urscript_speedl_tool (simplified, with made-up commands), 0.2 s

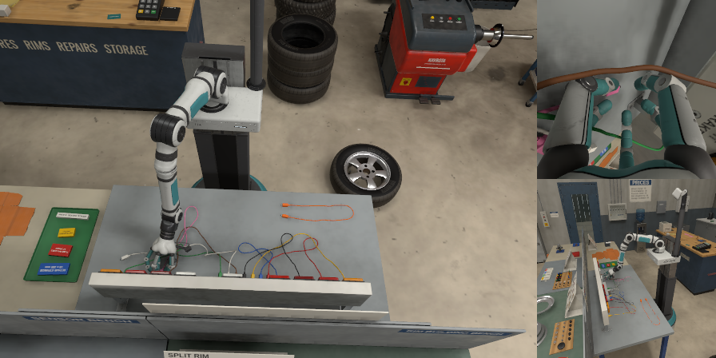R -406 1500 503, -23 65 -73, -72 -61 -32, 48, tips 0 -32 147, 31 -10 146, 19 26 146, -19 26 146, -31 -10 146. Base. Camera 2393, 3 84 54, 100 -4 0

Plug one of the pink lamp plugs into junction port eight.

speedl(in_tool([-0.019, -0.031, 0.031, 0.00, 0.00, 0.00]), a=5)
rq_move(201)
set_thumb([0.000, 0.016, -0.007])
set_index([-0.025, 0.008, -0.010])
set_middle([-0.018, -0.023, -0.010])
set_ring([0.015, -0.020, -0.010])
set_little([0.025, 0.007, -0.010])
set_base([0.000, 0.000, 0.00])
